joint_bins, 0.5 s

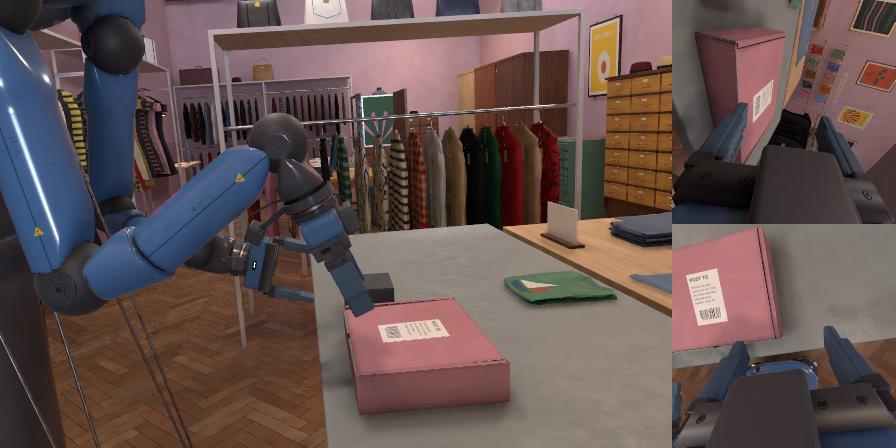R joints 4 2 124 5 -103 0, 494 -224 207, 39 6 -92, -1 -100 -6, 91. L joints -44 -24 111 111 38 -15, 439 46 156, 95 -13 -27, 26 -3 96, 83. Torso joints 753. Base. Camera 429 -891 430, 6 98 -19, 99 -8 -7

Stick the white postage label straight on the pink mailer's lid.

147 120 141 138 128 114 254 134 123 135 125 126 128 255 128 128 128 128
